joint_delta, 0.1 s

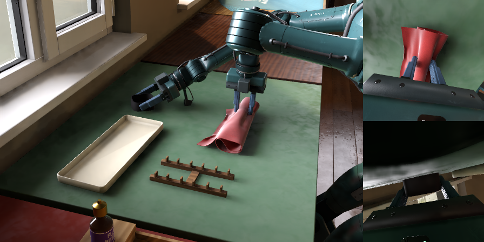R joints 77 15 -115 47 58 5 -139, 732 -58 800, 73 53 -42, -59 81 0, 70. L joints 98 2 -112 91 98 -64 -5, 399 -72 823, 1 -7 -100, -100 2 -1, 33. Torso joints 329. Base. Camera 222 1093 1380, 27 -85 -46, -95 -32 2

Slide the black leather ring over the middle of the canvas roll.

R501499497499500501502495 L498499498499498502500494 B500500500
